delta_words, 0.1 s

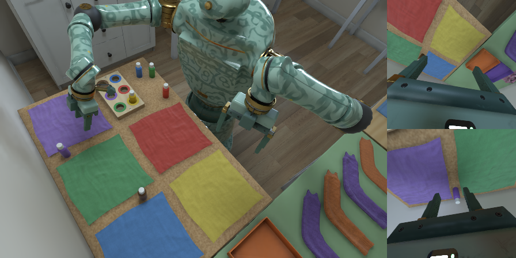R -306 722 452, -23 95 -19, 63 0 -78, 55. L 186 552 321, -11 98 -18, 86 0 -52, 110. Base. Camera 1636, 9 85 52, 99 -11 0

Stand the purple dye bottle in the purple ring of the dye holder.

R left 32 down 7 near 33 tipnear 2 tipleft 2 L right 0
